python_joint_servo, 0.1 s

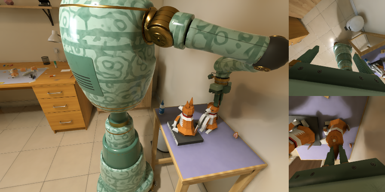R joints 42 82 -69 111 93 -88 -3, 308 -463 184, -7 -14 -99, 88 -47 1, 14. L joints 65 41 -50 103 136 -151 113, 454 243 365, 0 0 -100, 0 -100 0, 110. Torso joints 479. Base. Camera -434 -483 606, 70 48 -53, 58 -81 3
right.servo_j([0.739, 1.432, -1.204, 1.944, 1.628, -1.535, -0.051])
right.gripper.move(0.014)
left.servo_j([1.140, 0.722, -0.881, 1.790, 2.378, -2.632, 1.978])
left.gripper.move(0.110)
torso.move(0.479)
base.move(0.000, 0.000, 0.000)

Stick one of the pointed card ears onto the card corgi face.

right.servo_j([0.743, 1.434, -1.202, 1.951, 1.635, -1.548, -0.042])
right.gripper.move(0.012)
left.servo_j([1.141, 0.723, -0.881, 1.792, 2.379, -2.632, 1.979])
